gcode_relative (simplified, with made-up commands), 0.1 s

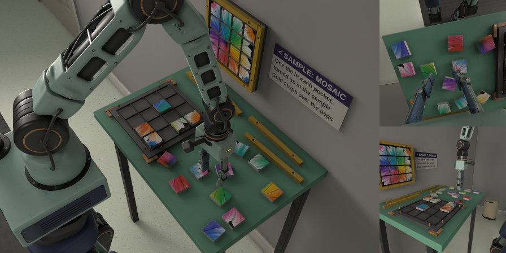R 396 -133 66, 0 1 -100, -8 100 1, 54. Base. Camera -58 -628 1035, 39 53 -75, 80 -60 0

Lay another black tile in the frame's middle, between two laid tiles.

G91 G1 X-2.2 Y-13.9 Z-3.1
